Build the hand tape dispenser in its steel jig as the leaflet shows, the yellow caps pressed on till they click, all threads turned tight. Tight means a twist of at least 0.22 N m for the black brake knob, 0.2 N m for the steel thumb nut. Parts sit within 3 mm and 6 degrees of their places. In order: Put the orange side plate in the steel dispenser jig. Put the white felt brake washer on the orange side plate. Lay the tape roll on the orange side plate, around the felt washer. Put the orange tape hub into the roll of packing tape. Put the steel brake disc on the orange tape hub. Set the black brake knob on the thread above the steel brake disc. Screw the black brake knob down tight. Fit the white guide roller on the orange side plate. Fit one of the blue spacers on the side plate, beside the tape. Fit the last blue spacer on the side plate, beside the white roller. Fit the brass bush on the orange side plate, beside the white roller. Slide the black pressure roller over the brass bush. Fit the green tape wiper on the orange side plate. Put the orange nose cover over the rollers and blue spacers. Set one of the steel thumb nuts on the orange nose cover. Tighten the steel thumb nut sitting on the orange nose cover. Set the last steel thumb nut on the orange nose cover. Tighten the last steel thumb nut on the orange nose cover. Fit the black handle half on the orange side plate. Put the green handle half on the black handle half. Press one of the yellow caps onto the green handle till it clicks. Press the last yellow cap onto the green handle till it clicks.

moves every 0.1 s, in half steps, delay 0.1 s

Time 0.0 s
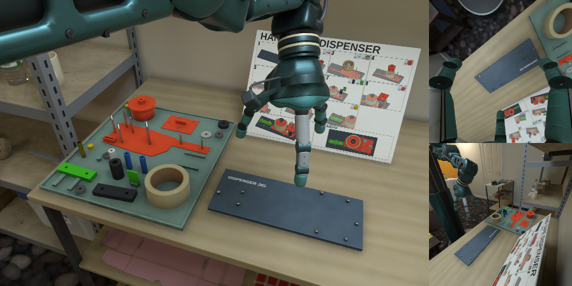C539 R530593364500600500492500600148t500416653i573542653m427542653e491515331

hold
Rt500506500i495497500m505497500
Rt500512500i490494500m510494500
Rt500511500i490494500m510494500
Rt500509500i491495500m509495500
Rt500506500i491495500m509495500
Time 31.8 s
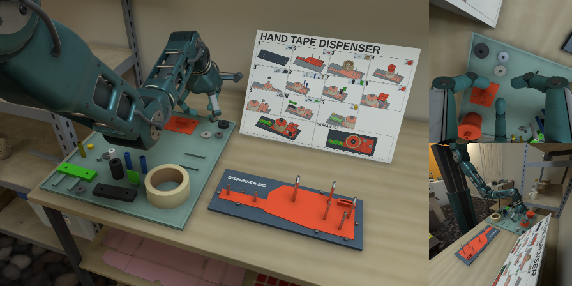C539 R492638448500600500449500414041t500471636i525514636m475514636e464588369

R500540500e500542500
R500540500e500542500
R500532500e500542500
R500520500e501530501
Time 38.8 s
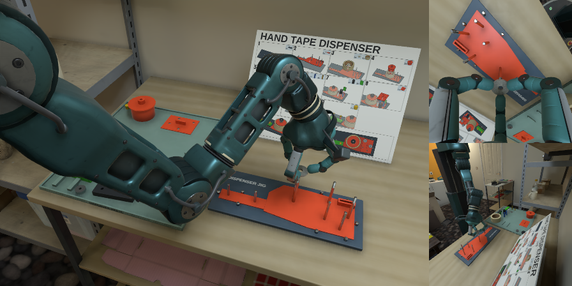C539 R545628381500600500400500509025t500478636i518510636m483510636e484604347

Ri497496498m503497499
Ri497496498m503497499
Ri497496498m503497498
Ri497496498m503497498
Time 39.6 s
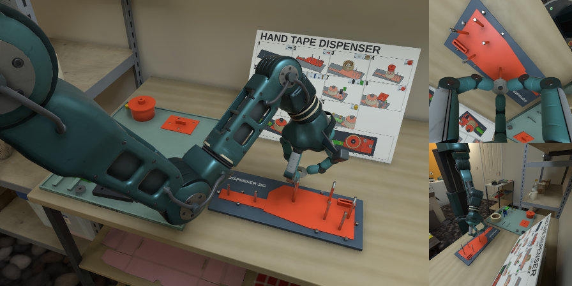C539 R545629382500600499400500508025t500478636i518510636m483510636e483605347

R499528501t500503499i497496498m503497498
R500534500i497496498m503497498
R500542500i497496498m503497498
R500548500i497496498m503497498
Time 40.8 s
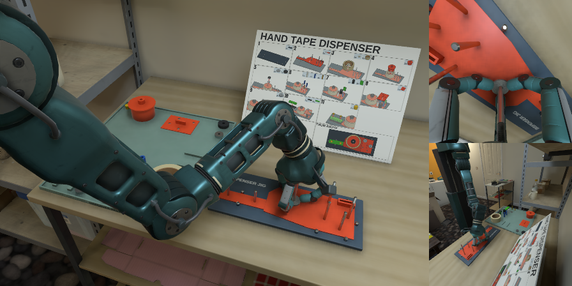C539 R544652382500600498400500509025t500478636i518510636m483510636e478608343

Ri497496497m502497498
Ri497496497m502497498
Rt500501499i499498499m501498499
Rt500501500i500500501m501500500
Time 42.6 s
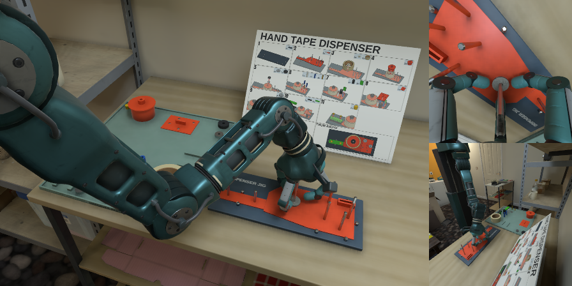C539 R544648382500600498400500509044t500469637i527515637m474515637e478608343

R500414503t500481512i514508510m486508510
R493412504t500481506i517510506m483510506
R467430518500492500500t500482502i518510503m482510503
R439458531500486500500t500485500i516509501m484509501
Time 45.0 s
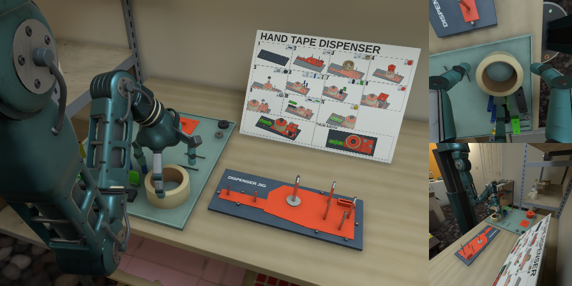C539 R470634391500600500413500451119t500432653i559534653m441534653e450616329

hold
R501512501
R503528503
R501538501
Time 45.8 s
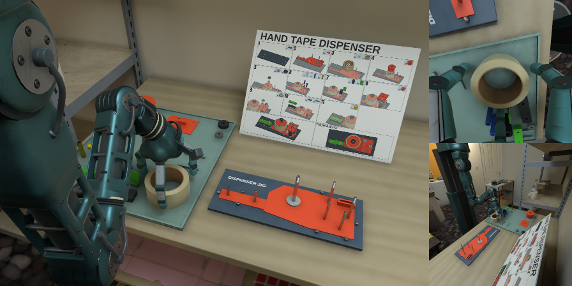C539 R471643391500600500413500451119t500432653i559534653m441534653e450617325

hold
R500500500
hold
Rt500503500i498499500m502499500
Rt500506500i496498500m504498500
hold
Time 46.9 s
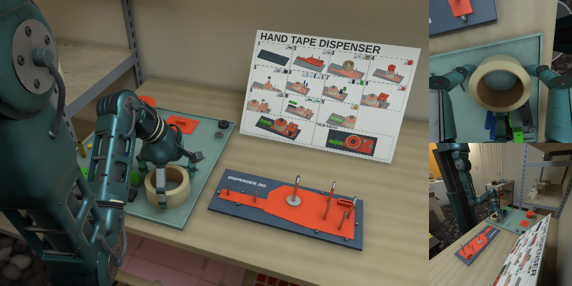C539 R471645391500600500413500451105t500437653i552530652m448530652e450617324

Rt500504500i496497500m504498500
Rt500503500i499500500m504498500
Rt500503500m499500500
Rt500501500i496497500m504498500
Rt500508499i486492499m513493499
Rt500515499i478487498m522487498
R500498500t500517499i476486497m524486497
R500486500
R501468501
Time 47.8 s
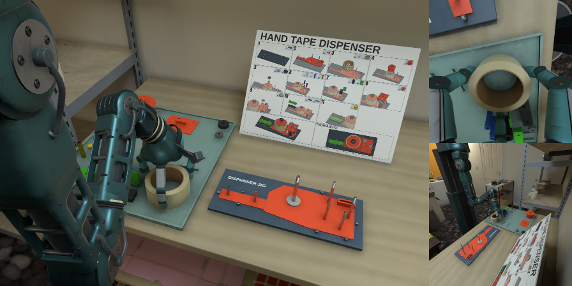C539 R471644391500600500413500451097t500443653i549528652m451528652e450617324

R504446501504500499500
R510430502507504499500
R523412506513508496500
R541406511514514495500
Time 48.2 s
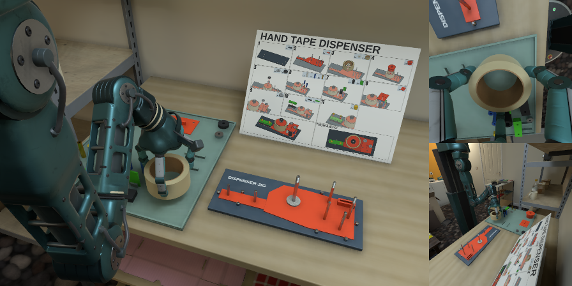C539 R472634391501600503413502452097t500443653i549528652m451528652e450617328

R569422514511524495500
R596448516506532497500
R613474514499536501500
R620492507493538504500
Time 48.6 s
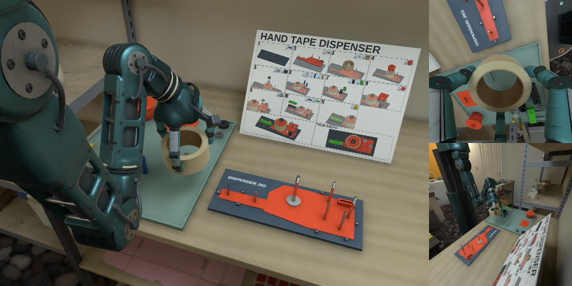C539 R485618394505599511406508467097t500443653i549528652m451528652e455614342

R625498497491538505500
R623498487490536507500
R621498478491534505500
R617500471493534504500
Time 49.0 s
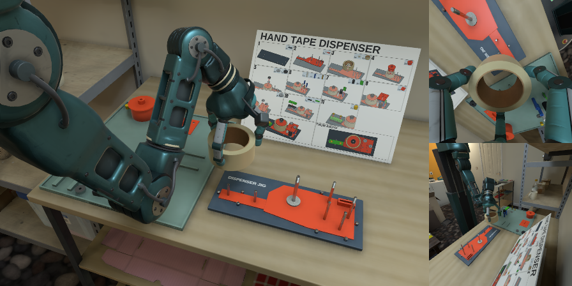C539 R511617394502600504400502493097t500443653i549528652m451528652e469608352

R608500465496532501500
R596500464497528500500
R577500465499522499500
R560500470500518497500
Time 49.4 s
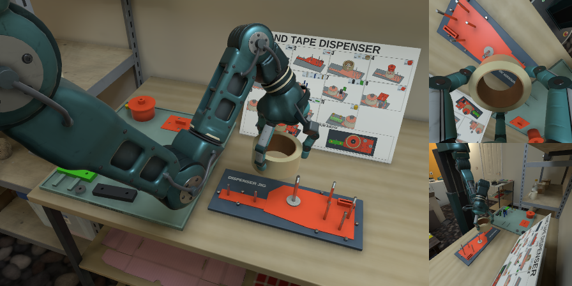C539 R534617387499600500401499516097t500443653i549528652m451528652e483602353

R540504478501512499500
R526504486501508499500
R511506495
R503506497
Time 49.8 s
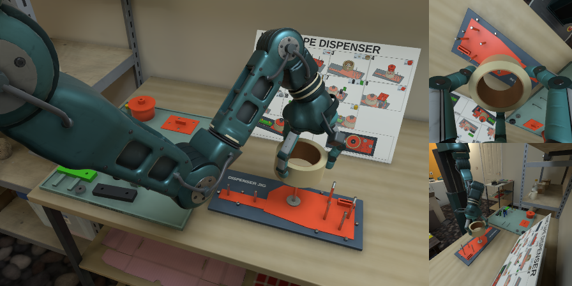C539 R545618382500600501404499527097t500443653i549528652m451528652e488600352

hold
hold
hold
R499512501499500499500
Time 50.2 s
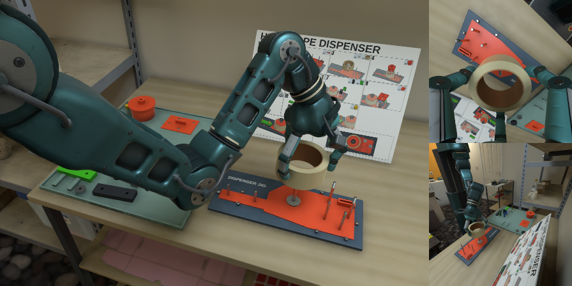C539 R545619381500600500404500527097t500443653i549528652m451528652e487601351

R499524501
R497536500499500499500
R500540500
R499544499
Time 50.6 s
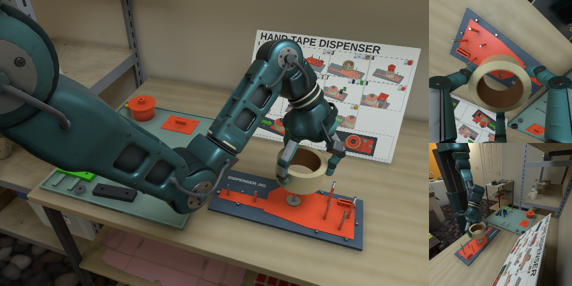C539 R545624382501600500404501527097t500443653i549528652m451528652e485602350

R500544500
R500544500
R500544500
R499542499
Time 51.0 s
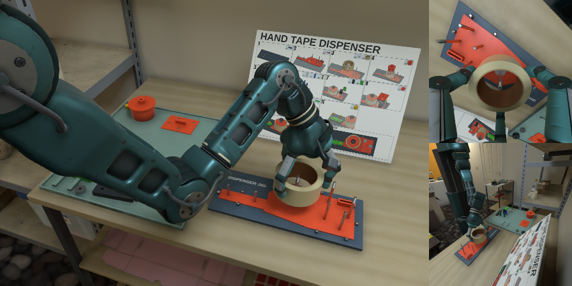C539 R545633381501600499404501527097t500443653i549528652m451528652e482605348

R499538499
R500530500
R500520500
R500508500
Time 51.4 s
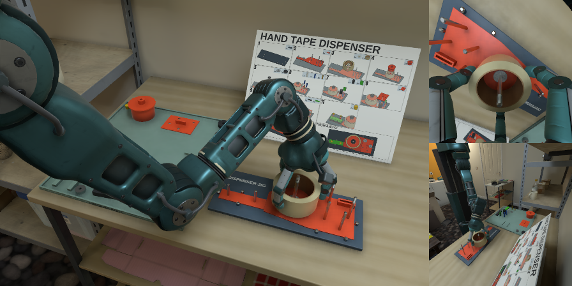C539 R544642381501600499404501527097t500443653i549528652m451528652e480607346

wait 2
R499502501t500512499i482490498m518491498
Rt500504500i494497500m506497500
Rt500499500i501500500m499500500
Rt500499500i501501500m499501500
R500502500t500498500i501501500m499501500
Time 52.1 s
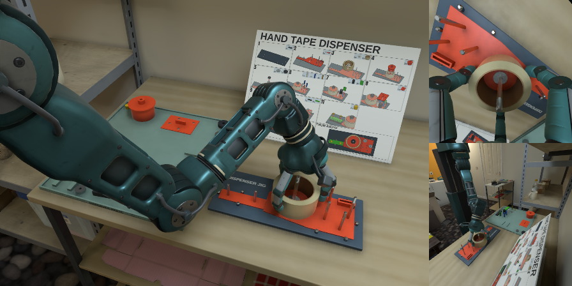C539 R544643381501600500404501527100t500441653i550529652m450529652e480607345

Rt500498500i502501500m498501500
Rt500495500i505503500m495503500
Rt500494500i506503500m494503500
Rt500496500
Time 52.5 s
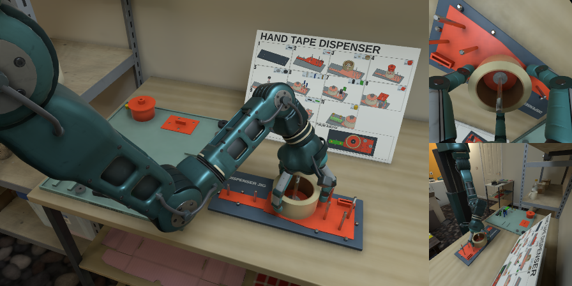C539 R544643381501600500404501527107t500437653i554531652m447531652e480607345

Ri502501500m498501500
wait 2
R500498500
R500488500
R500478500
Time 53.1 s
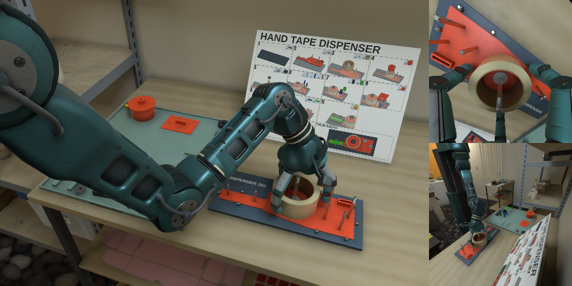C539 R544643381501600500404501527114t500435653i557533652m444533652e480607345

R500472500
R500470500
R500472500
R500480500
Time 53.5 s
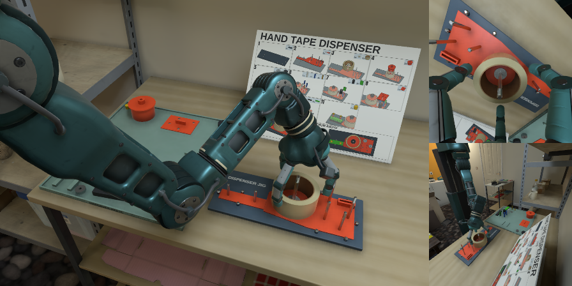C539 R544637381501600500404501527114t500435653i557533652m444533652e481606346

R500488500
hold
hold
hold
R490490504500496500500t500507500i495497500m505497500
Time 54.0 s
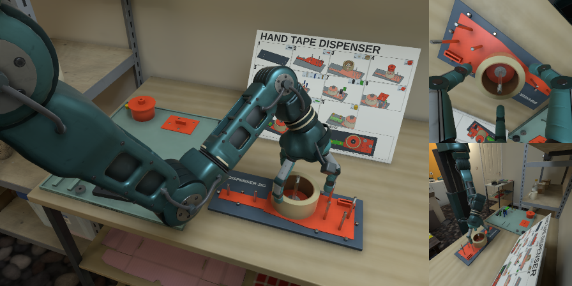C539 R544635381501600500404501527114t500435653i557533652m444533652e482605347

R477480511500492500500t500513500i490494500m510494500
R457482525500482500500i489494500m511494500
R440490541500472500500i489494500m511494500
R422498558499460501500t500503500i489494500m511494500
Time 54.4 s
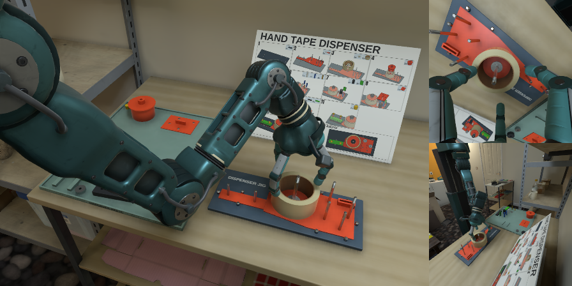C539 R540632384501600500402501520094t500445653i549528652m452528652e480606348

R411500572500452503500t500503500i489494496m511494496
R405500580501448501500t500505500i490494491m510494491
R404500584501446501500t500509498i489494486m511494486
R405500589500446500500t500512492i490494488m510494488
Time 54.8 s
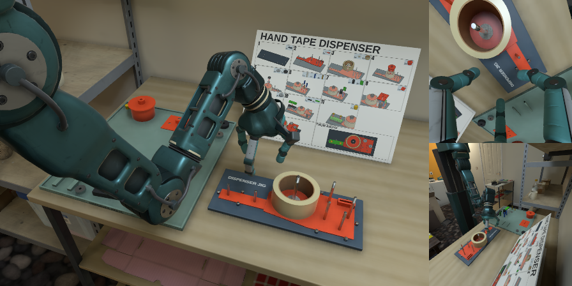C539 R522631398501600500401501487071t500450653i535520649m465520649e471608350

R408500591500448500500t500512488i492495492m508495492
R409500593500448503500t500512486i497498497m503498497
R412500593500450503500t500511491i497498499m502499499
R413500594501452501500t500507498i497498499m503498499
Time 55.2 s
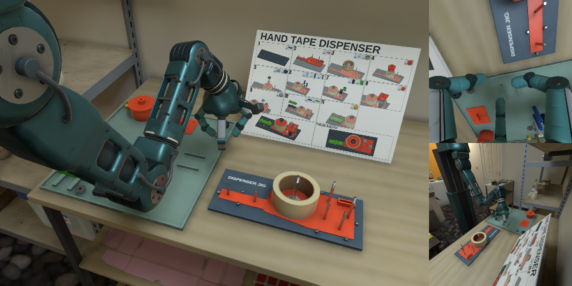C539 R499631420501600499416500446044t500467639i525514637m475514637e463606359

R413500594501454501500t500503504i489494494m511494494
R412500593501458501500t500494503i499500500m501500500
R410500594501460501500t500498497i502501501
R409500593501460501500t500501496
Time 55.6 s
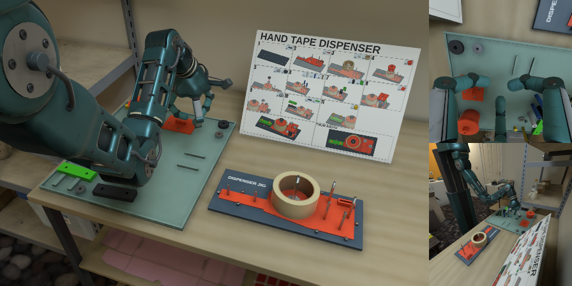C539 R483632438501600499436500424032t500470641i518511633m481511633e459602366

R408498589503462503500
R405498586504464501500t500503499
R406498584503466500500
R409500579501470501500
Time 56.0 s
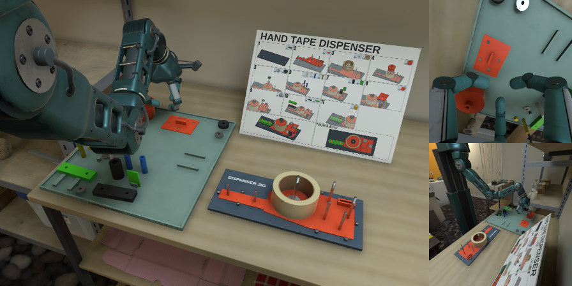C539 R463631457500600499460500408038t500471637i523513636m477513636e452593378

R417496572501474501500t500501500
R435484557501480501500
R454472542503486500500
R475472524
